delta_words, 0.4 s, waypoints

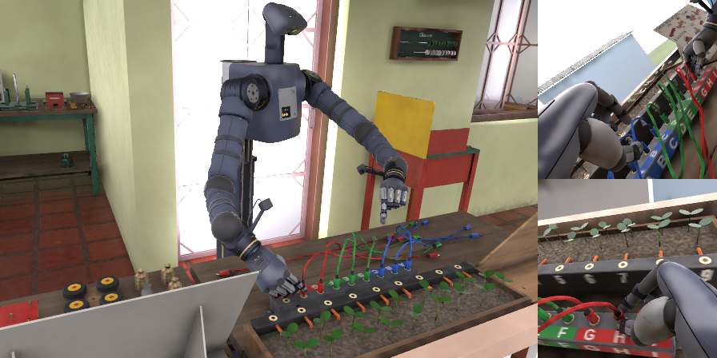R 99 549 851, 71 67 21, 29 -1 -96, 1, tips 10 31 124, 17 50 125, 6 45 63, -10 43 56, -22 42 51. L 338 467 1089, -19 78 -60, 24 63 74, 15, tips 15 -26 124, 15 -68 125, 7 -44 74, -10 -40 66, -22 -39 60. Base. Camera 611, 1 32 95, 100 -4 0

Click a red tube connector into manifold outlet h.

R right 2 down 5 tipaway 1 open 1t501497500i500502500m500500500r500500500l500500500 L right 1 down 1 near 2 tipaway 0 open 1t500500500i500500500m500500500r500501500l500500500 B500500500
